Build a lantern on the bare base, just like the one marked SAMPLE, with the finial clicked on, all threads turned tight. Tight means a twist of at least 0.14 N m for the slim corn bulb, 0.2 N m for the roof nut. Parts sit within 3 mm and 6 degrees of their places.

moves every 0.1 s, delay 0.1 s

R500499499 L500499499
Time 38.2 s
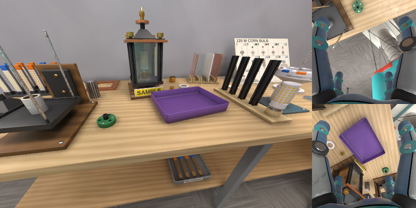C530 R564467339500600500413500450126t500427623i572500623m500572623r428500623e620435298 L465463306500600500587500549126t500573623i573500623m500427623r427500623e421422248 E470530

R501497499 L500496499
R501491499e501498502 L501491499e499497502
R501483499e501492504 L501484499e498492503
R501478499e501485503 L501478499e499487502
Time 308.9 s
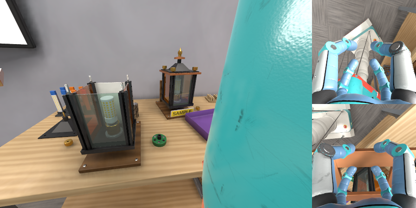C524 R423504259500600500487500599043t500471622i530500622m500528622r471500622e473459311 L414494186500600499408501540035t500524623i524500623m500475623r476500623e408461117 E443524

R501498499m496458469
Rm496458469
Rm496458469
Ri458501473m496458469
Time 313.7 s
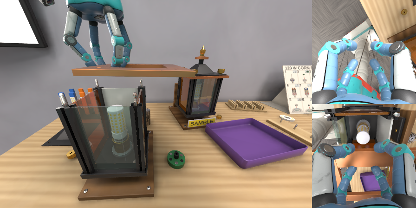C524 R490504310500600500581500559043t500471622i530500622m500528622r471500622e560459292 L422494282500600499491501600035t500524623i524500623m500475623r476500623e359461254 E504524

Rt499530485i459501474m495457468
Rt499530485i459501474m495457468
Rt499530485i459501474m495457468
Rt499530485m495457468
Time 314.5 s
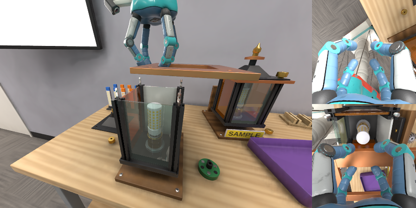C524 R499504311500600500587500550043t500471622i530500622m500528622r471500622e567459284 L429494291500600499502501600035t500524623i524500623m500475623r476500623e363461270 E510524

R498499492500483499500t499530485m495457468
R497500489500473499500t499530485m495457468
R497500486500466499500t499530485m495457468
R497500484500462499500t499530485i460501475m495457468r543501468
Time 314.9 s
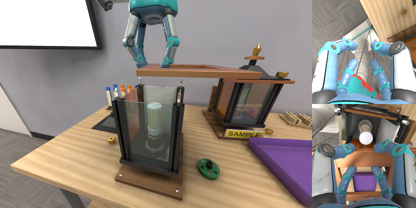C524 R498504307500600501567499574043t500471622i530500622m500528622r471500622e567460285 L429494291500600499502501600035t500524623i524500623m500475623r476500623e362461270 E510524

R497500485501461499500t499530485i460501475m495457468
R497500484500461499500t499530485i460501475m495457468
R497500484500462499500t499530485i460501475m495457468
R496500485500461499500t499530485i460501475m495457468e500502500
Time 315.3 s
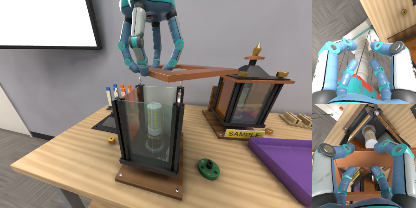C524 R497505300500600501506499600043t500471622i530500622m500528622r471500622e567462285 L429494291500600499502501600035t500524623i524500623m500475623r476500623e363461270 E510524

R496500485501461499500t499530485i460501475m495457468
R497500486501466499500t499530485i460501475m495457468
R498500489500473499500t499530485i460501475m495457468
R498499493500483500500t499530485i460501475m495457468r543501467
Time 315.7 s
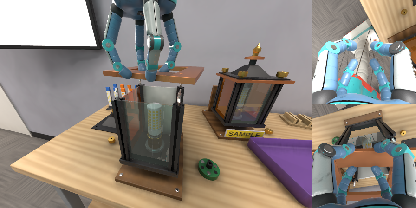C524 R496506294500600502455498589043t500471622i530500622m500528622r471500622e567463285 L429494291500600499502501600035t500524623i524500623m500475623r476500623e362461270 E510524

Rt499530485i460501475m495457468
Rt499530485i460501475m495457468
Rt499530485i460501475m494457468
R500498499501500500500t499530485i460501475m494457468
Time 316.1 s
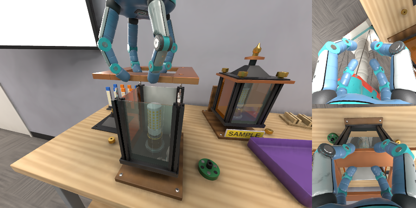C524 R495506294499600502451498587043t500471622i530500622m500528622r471500622e567463285 L429494291500600499502501600035t500524623i524500623m500475623r476500623e363461270 E510524

R500503499t499530485i460501475m494457468
R501510499t499530485i460501475m494457468
R501512499t499530485i460501475m494457468
R500508500501499500500t499530485i460501475m494457468
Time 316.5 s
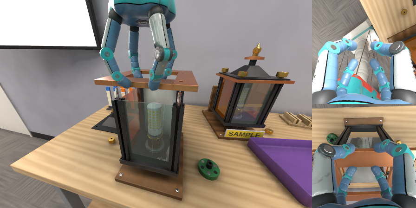C524 R496510294499600502450498587043t500471622i530500622m500528622r471500622e567466285 L429494291500600499502501600035t500524623i524500623m500475623r476500623e363461270 E510524

R499504499t499530485i460501475m494457468
R500504499t499530485i460501475m494457468
R500503499t499530485i460501475m494457468
Rt499530485i460501475m494457468
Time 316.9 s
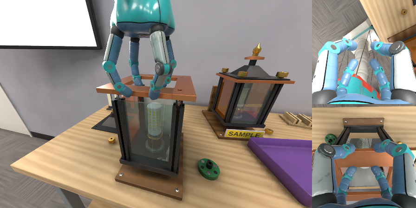C524 R495513294499600502450498586043t500471622i530500622m500528622r471500622e568467285 L429494291500600499502501600035t500524623i524500623m500475623r476500623e362461270 E510524

Rt499530485i460501475m494457468
Rt499530485i460501475m494457468
Rt499530485i460501475m494457468
R500501499t499530485i460501475m494457468
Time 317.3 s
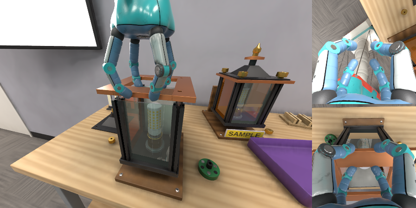C524 R495513294499600502450498586043t500471622i530500622m500528622r471500622e568467285 L429494291500600499502501600035t500524623i524500623m500475623r476500623e363461270 E510524

R500507499t499530485i460501475m494457468
R500510499t499530485m494457468
R500508499t499530485m494457468
R500504499t499530485m494457468e501501500
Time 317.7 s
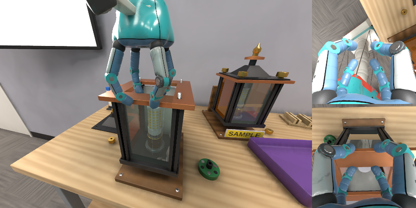C524 R495517294499600502450498586043t500471622i530500622m500528622r471500622e568470285 L429494291500600499502501600035t500524623i524500623m500475623r476500623e362461270 E510524

Rt499530485m494457468r543500466e500498500
Rt499529485m494457468r543500467
Rt499529485m494458468
Rt499528486i462501477m495458469r541500469
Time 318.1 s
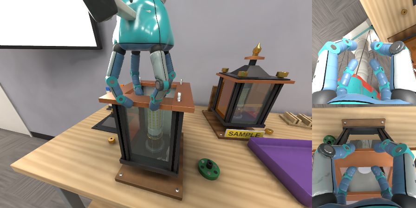C524 R495517294499600502450498586043t500471622i530500622m500528622r471500622e568469285 L429494291500600499502501600035t500524623i524500623m500475623r476500623e363461270 E510524

R500501499500500500500t500514495i479500492m498477490r524500489
Rt500499500i500500501m500500501r500500501
Rt500498500i501500500m500501500r499500500
Rt500498500i502500500m500503500r497500500
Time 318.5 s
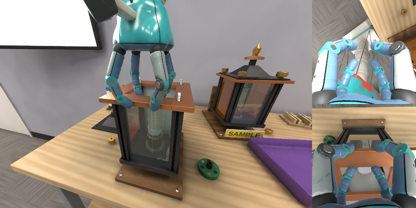C524 R495517294499600502450498586047t500469622i532500623m500530623r469500623e568469285 L429494291500600499502501600035t500524623i524500623m500475623r476500623e363461270 E510524

R500501499t500498500i502500500
hold
Ri501500500
hold
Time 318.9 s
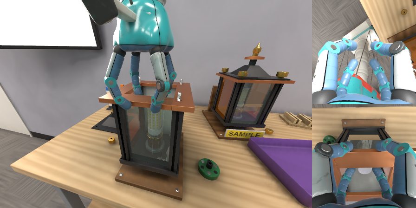C524 R495517294499600502450498586051t500467622i534500623m500532623r468500622e568469285 L429494291500600499502501600035t500524623i524500623m500475623r476500623e363461270 E510524

R500497499t500489500i510500500m500512500r489500500
R500495499t500488501i512500501m500517500r484500501 Lt500501500r499500500
R502486499i510500500m500515500 L502504506500501500500e501501503
R505475498i505500500m500507500r494500500 L504513518500502500500e504505509
